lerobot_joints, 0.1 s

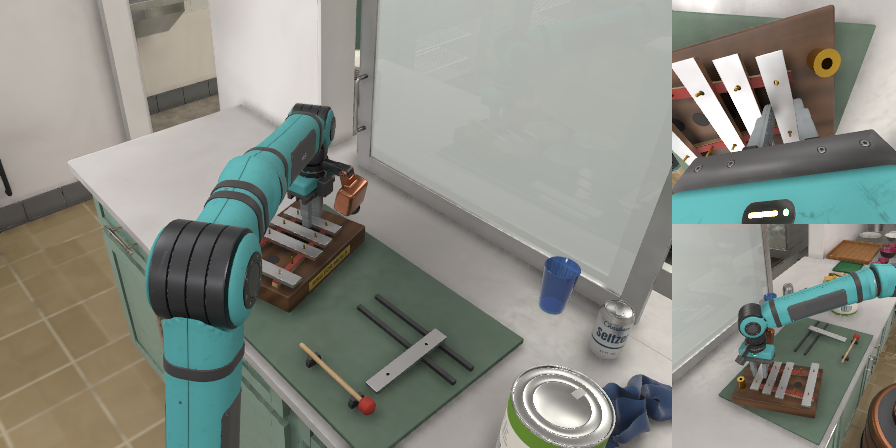R joints -33 13 90 0 76 112, 668 401 85, 1 1 -100, 98 20 1, 28. Camera -77 -397 865, 58 56 -59, 70 -71 1
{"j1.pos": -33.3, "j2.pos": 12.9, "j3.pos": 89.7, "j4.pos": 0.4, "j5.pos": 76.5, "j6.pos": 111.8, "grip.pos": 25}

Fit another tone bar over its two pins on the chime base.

{"j1.pos": -33.2, "j2.pos": 13.0, "j3.pos": 89.7, "j4.pos": 0.4, "j5.pos": 76.5, "j6.pos": 111.8, "grip.pos": 39}
